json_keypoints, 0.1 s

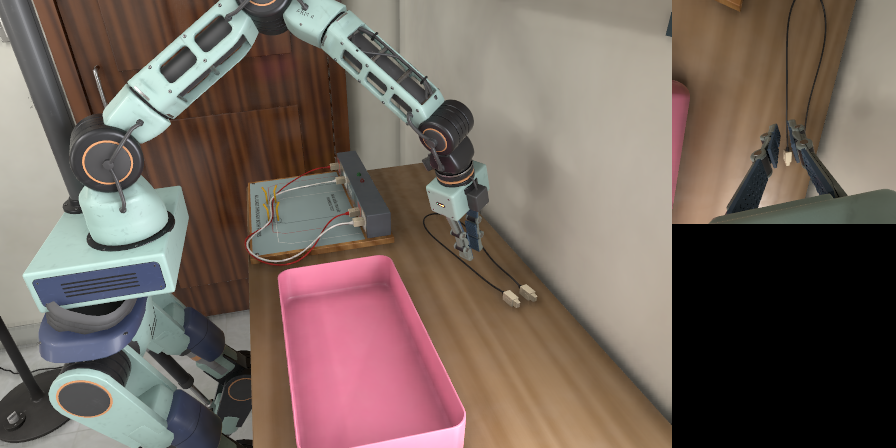R 649 -56 91, 28 17 -95, 82 46 33, 17. Base. Camera 293 -805 621, 11 86 -50, 98 -17 -7
{"arm": {"points": [615.4, -76.3, 204.3, 633.8, -64.6, 84.8, 664.2, -47.5, 96.9]}, "base": [0.0, 0.0, 0.000]}

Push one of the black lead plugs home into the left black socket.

{"arm": {"points": [645.2, -119.3, 191.3, 673.5, -109.5, 73.6, 705.6, -98.5, 88.1]}}
